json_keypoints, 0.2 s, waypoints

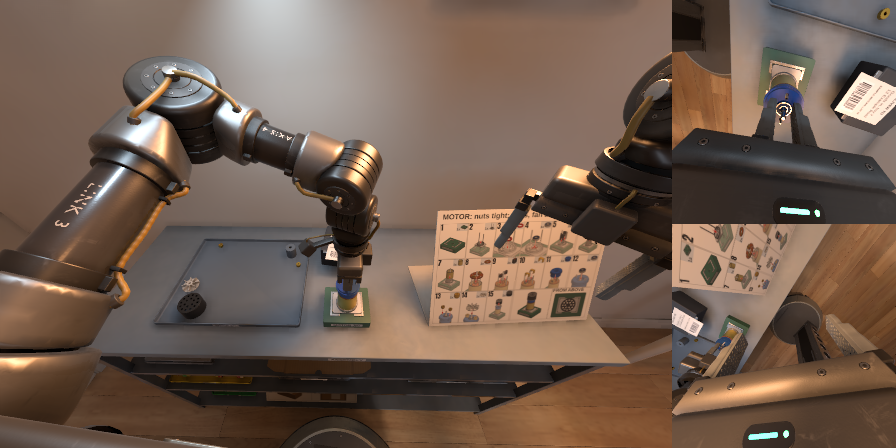R 359 -267 340, 0 0 -100, -64 -77 0, 110. L 431 14 139, 0 0 -100, 100 8 0, 21. Base. Camera 133 9 589, 73 8 -67, 11 -99 0
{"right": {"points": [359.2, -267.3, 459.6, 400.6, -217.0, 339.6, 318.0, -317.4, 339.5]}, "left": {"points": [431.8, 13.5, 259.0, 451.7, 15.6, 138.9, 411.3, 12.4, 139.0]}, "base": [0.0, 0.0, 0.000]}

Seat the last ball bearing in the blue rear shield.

{"right": {"points": [359.4, -267.2, 459.5, 400.7, -216.9, 339.6, 318.1, -317.4, 339.5]}, "left": {"points": [431.8, 13.6, 258.8, 459.1, 16.2, 138.7, 403.8, 11.9, 138.8]}}
